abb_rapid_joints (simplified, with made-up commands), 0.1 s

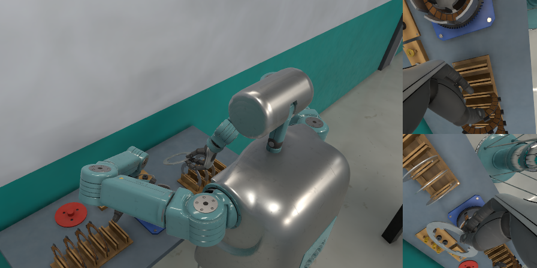R joints 93 39 -110 135 47 -66 -82, 403 -97 231, 86 26 -44, -47 7 -88, 0, tips 14 40 124, 21 50 125, 1 51 125. L joints 87 24 -114 88 75 -88 10, 418 240 144, -32 82 -48, -41 34 85, 20, tips 15 -23 124, 15 -71 126, 7 -44 75. Torso joints 416. Base. Camera -261 653 1142, 50 -61 -62, -72 -69 9
T_ROB_R: MoveAbsJ [93.3,39.2,-110.2,135.2,47.3,-66.3,-81.8], v10, fine, tool0;
T_ROB_R: g_MoveTo 0.0;
T_ROB_R: Set_thumb [13.7,39.6,124.0];
T_ROB_R: Set_index [20.7,50.4,125.4];
T_ROB_R: Set_middle [1.4,51.3,125.0];
T_ROB_L: MoveAbsJ [87.5,23.9,-114.0,88.0,75.1,-88.5,10.4], v10, fine, tool0;
T_ROB_L: g_MoveTo 19.9;
T_ROB_L: Set_thumb [15.2,-22.6,124.4];
T_ROB_L: Set_index [15.2,-71.3,125.7];
T_ROB_L: Set_middle [6.6,-43.6,74.7];
Set_torso [416.5];
Set_base [0.0,0.0,0.0];

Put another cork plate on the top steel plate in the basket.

T_ROB_R: MoveAbsJ [90.0,30.6,-112.7,133.3,38.6,-69.9,-81.3], v400, fine, tool0;
T_ROB_R: Set_thumb [19.6,73.0,106.1];
T_ROB_R: Set_index [18.8,27.4,112.8];
T_ROB_R: Set_middle [5.4,39.9,118.7];
T_ROB_L: MoveAbsJ [86.8,21.9,-116.2,86.4,73.0,-91.0,13.4], v100, fine, tool0;
T_ROB_L: g_MoveTo 20.2;
T_ROB_L: Set_thumb [15.4,-22.3,124.4];
T_ROB_L: Set_index [15.1,-71.5,125.7];
